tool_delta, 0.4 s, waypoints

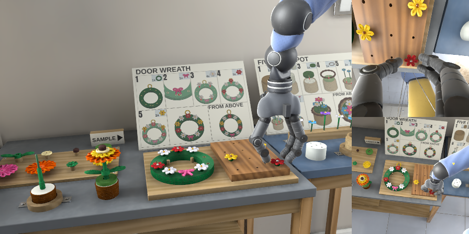R 257 373 797, 1 100 0, 98 -1 18, 37, tips 0 -30 176, 15 29 178, -15 29 178. Camera 442, -1 30 95, 100 5 0

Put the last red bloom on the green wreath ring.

R500500512500500500499t500500500i500500500m500500500
